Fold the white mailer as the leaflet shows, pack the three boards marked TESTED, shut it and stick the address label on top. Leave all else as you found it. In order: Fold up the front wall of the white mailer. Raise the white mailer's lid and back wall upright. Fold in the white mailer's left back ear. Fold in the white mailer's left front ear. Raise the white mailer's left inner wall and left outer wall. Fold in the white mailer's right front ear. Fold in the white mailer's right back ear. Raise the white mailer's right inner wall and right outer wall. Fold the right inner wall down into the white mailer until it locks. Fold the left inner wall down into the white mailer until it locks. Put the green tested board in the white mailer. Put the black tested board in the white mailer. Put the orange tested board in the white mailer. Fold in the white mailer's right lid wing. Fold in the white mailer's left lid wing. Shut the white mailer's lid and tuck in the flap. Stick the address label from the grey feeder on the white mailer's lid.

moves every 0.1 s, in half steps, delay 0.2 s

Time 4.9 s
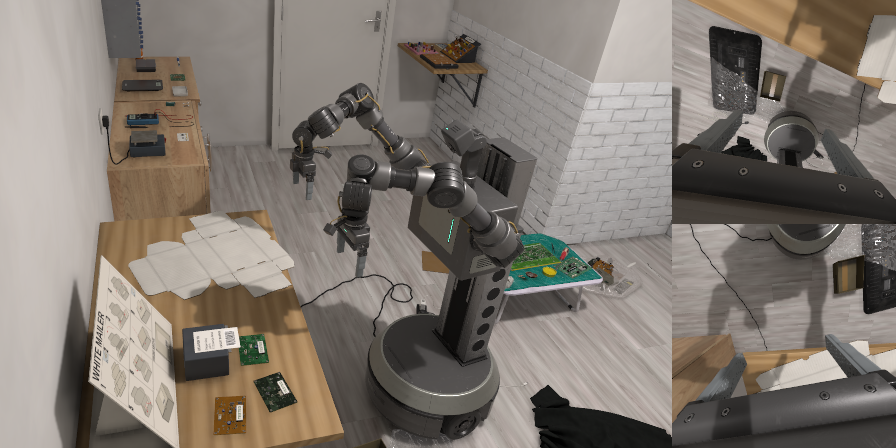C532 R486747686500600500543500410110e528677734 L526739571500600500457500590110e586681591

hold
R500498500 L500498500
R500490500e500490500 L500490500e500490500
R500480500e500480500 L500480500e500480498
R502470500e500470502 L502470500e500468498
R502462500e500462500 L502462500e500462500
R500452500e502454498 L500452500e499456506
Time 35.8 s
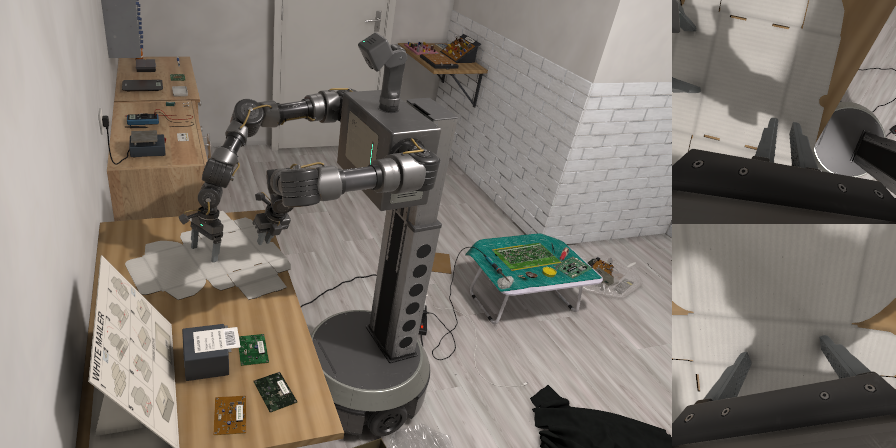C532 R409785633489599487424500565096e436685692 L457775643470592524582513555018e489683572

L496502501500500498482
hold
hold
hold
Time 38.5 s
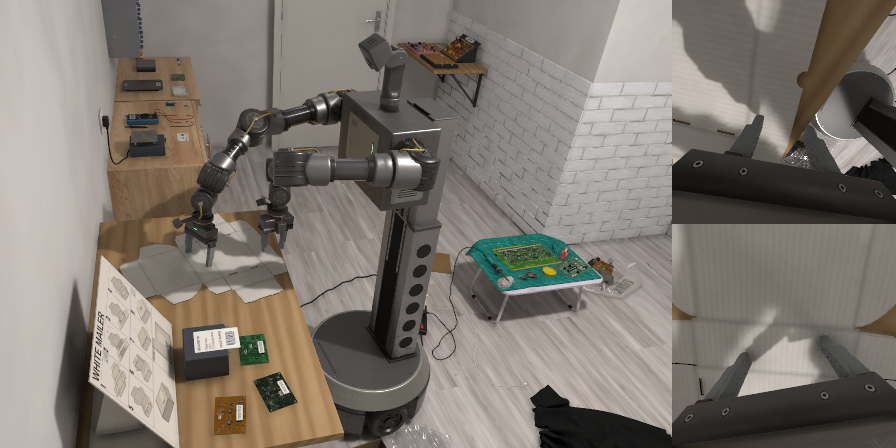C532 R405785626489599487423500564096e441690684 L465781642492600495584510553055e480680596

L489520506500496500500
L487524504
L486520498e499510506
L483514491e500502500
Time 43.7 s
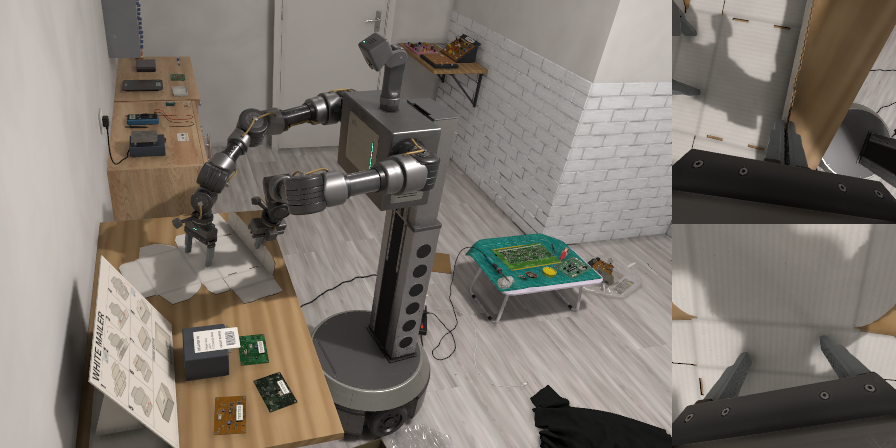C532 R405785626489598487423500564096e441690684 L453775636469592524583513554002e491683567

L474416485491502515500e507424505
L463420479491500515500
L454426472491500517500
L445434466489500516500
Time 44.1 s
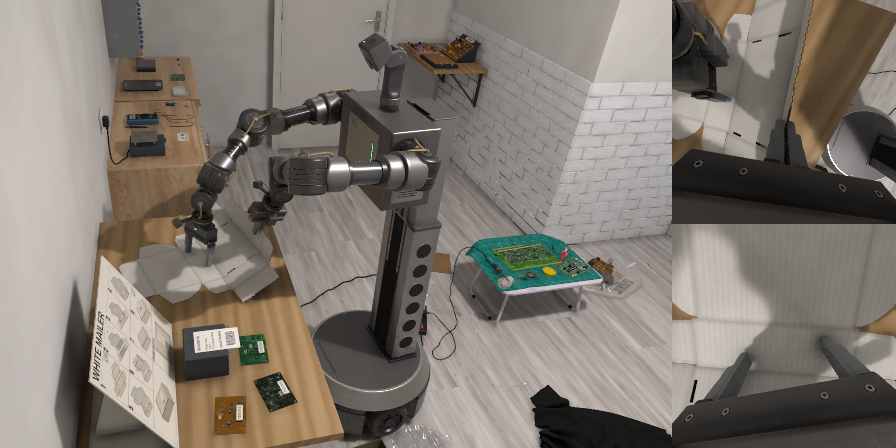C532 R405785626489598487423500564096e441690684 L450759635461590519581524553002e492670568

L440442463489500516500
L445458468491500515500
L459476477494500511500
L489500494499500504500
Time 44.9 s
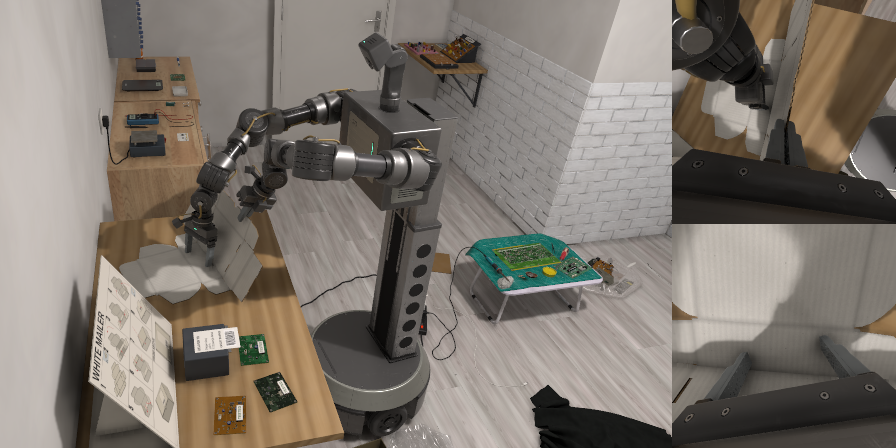C532 R405785626489598486424500564096e441690684 L442746629453587513578535551002e495659568

L532574524514500480500
L523580518516500478500
L516586513517500475500e499570486
L505586505519500473500e500566490
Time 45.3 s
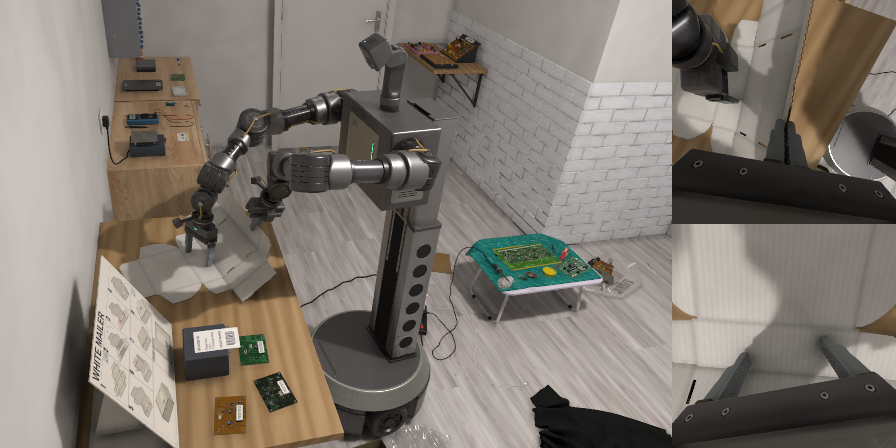C532 R405785626489598487424500565096e441690684 L450758634464591521582521553002e493667567

R505526505 L498582502520500469500e500568490
R507504505503502496500 L489556496522500465500e503554494
R508480510501510494493 L485528493525500464500e500536498
R513462521497534491500 L483510491525500462500
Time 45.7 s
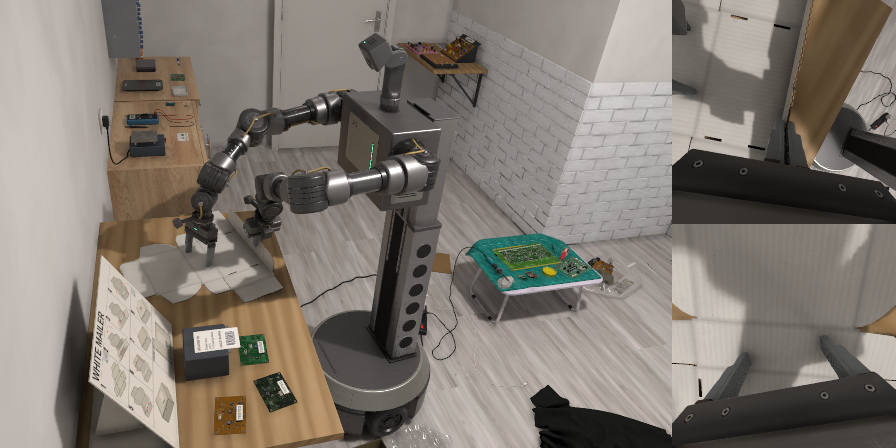C532 R405785626489599487424500565096e441690684 L452774636482593533584497554002e493681565

R515448531492558486488 L485510493525500462500
R520456538491574482500 L485512493523498463500
R518464538491576482495 L487512494523498463500
R518468536491576482500 L487514494523498461500
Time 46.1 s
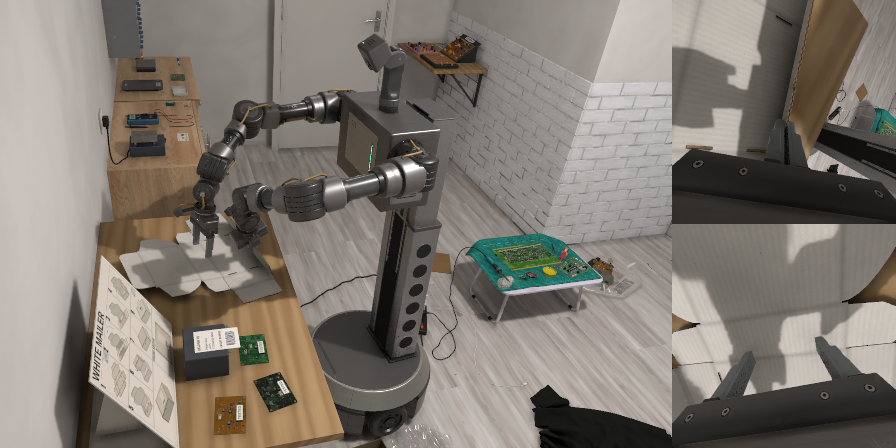C532 R408777631493599487445507583084e436686691 L449776634508587549579464550002e492687566

R518468536491576482495 L491516494523500461500
R520468536491578482500 L492514497520500469500
R520472536491578482500e483502564 L494512499514498478500
R521476532489578482500e483506562 L498508502505498493500
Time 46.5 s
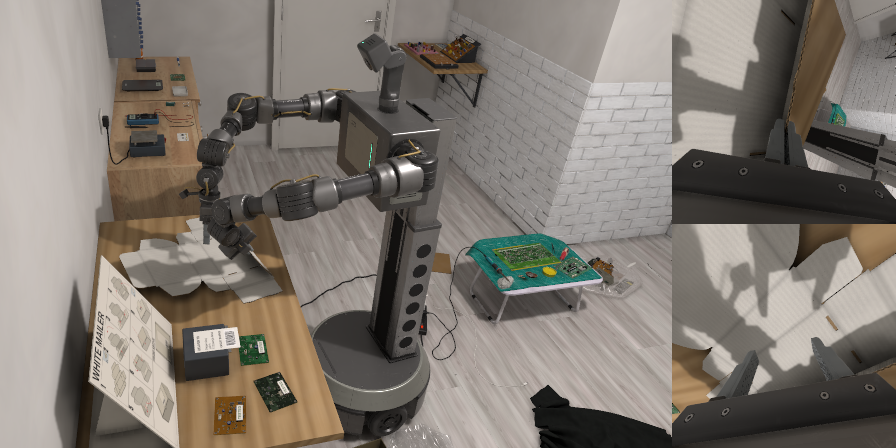C532 R412770638496598483497517598074e430685705 L447777632529572563566437542002e486693577

R524482527489576482496e486512556 L502504502495500505500
R526490523489576482500 L509500506484500522500
R525494521491576482500 L513498506475500536500
R525498521491578482500 L517496509470500543500e537466419
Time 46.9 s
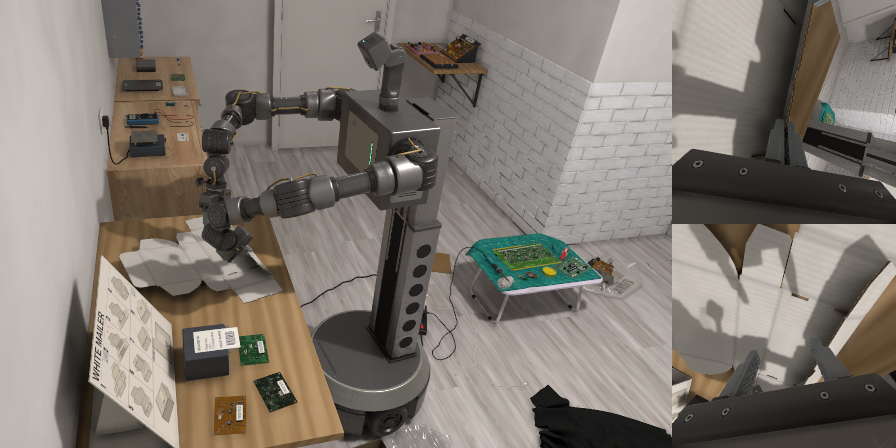C532 R416766644497597477551521584070e427686718 L446778632531570565563434541002e484696583

R527502519491578482500 L517498509470500545500
R525504519489578482500e498506536 L517500509470500545500
R524504516489578482500e498502532 L517502509470500545500
R524504516489578482500e499510528 L517504509470500545500
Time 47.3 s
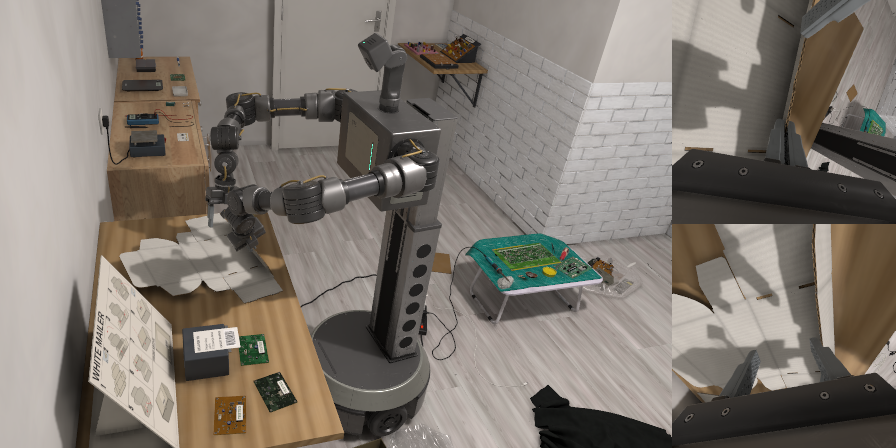C532 R422765648495596472589517543070e426691727 L449775634506587549579466551002e491689568

R525506517489578482500e500516522 L517506509470502543500
R524504516489578482500e499498516 L517510509470502543500
R522504516491572484500e498490512 L517510509473502540517
R515504509494546489500 L511510506483502525500
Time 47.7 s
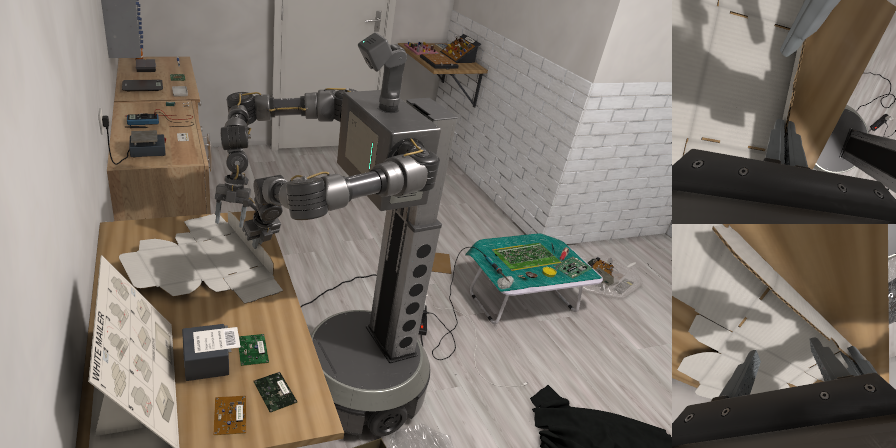C532 R427766652490594468599507489070e426693732 L452775636476593530584504555002e493685565

L506508503
R498500498
L500500500500500498500
R502500500500500500500
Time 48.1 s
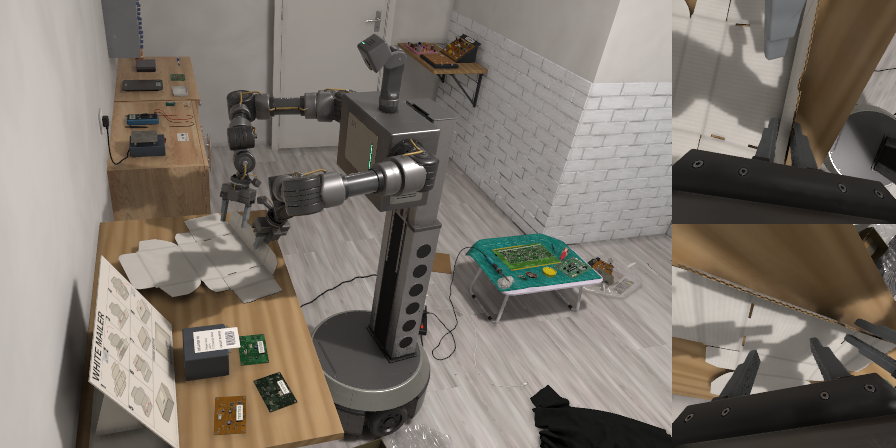C532 R429766654487594468593500463070e425692734 L454776637462590520582523553019e490684568

R502502502 L502498502500500500518
R502520502
R500542500 L503494496
R500560498 L516458489
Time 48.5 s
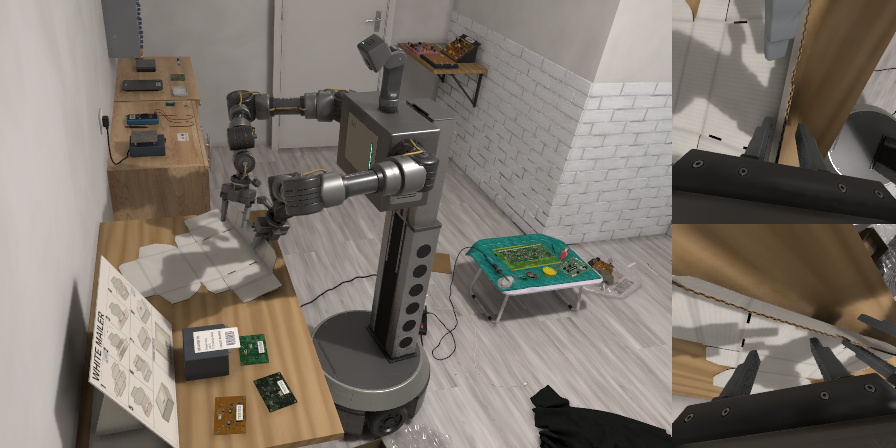C532 R430766654487594468593500463070e425692734 L454776637462590520582522553037e490684569

R500562498 L530424479502498500500
R502556500 L529420461514486499500
R502542502 L516440442531472495500e574476405
R500528500 L500464429542460493500e595510389
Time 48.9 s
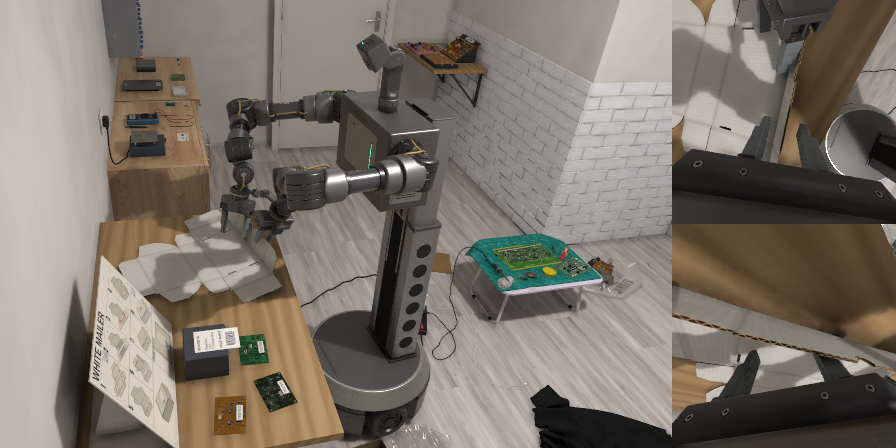C532 R429778653488594468593499463070e426699734 L458766634462590521581522554037e492678566

R501520496 L489476423548456492500e604532393
R500520498 L485486424550454493500
R500516500498500502500 L481486425548454494500
R500514502489500504500 L475490421548454494500
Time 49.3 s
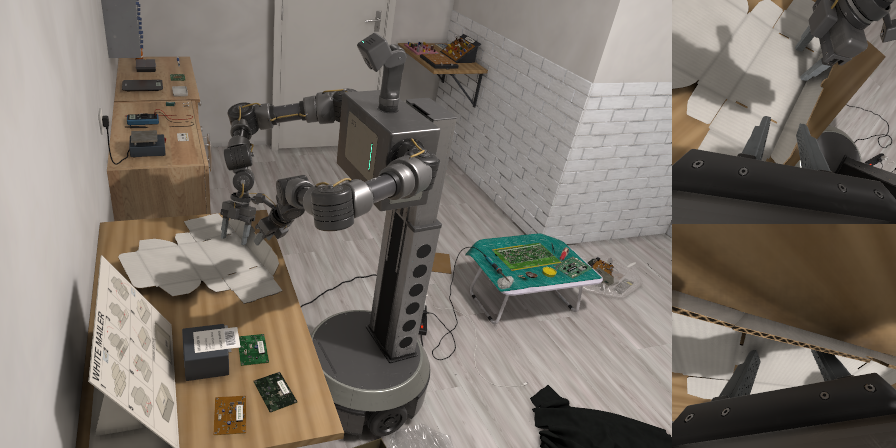C532 R430784653487594468593500463070e427704734 L458759620458584536563498578037e510678545

R502516502478500508500 L466496415548454492500
R502518502470500511500 L453506410548456492500
R501518504465500512500 L439512410548458494500
R503520505465502512500 L433520407546458494500e534544490
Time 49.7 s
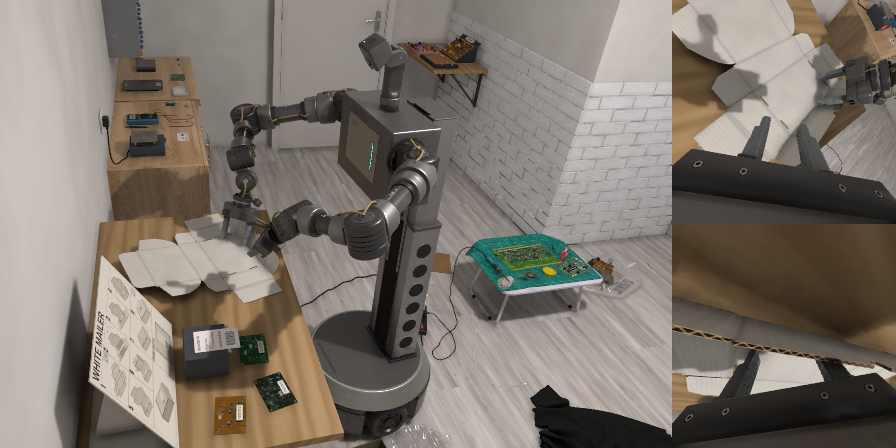C532 R430784653483589458593500463070e428707740 L452757604448572547534467588037e530688532

R503522507467502512500 L429524406544458494497e519538497
R501522506479502506500 L427526406542458493500
R501524506491502503500 L427528408541460495500
L423532419538464494500
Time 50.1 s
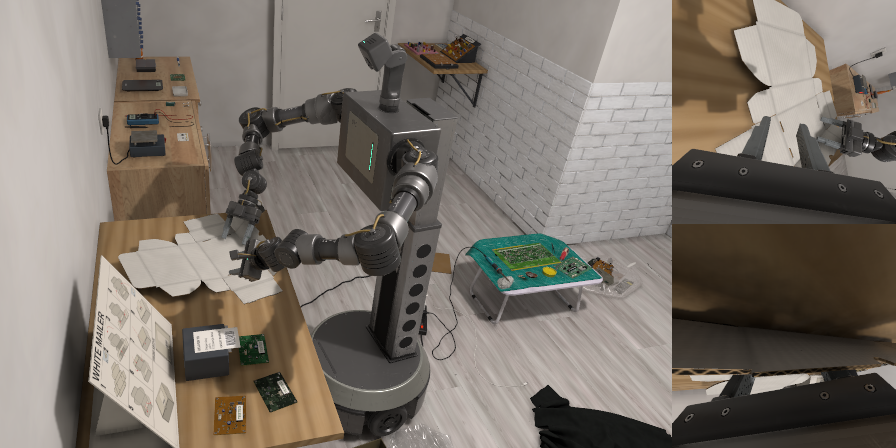C532 R430783653474572436593501463070e434718758 L439760585437558551507439579035e538696529

L420536437529472495500
L418540469519482497500
L425540497508490499500
L452528510
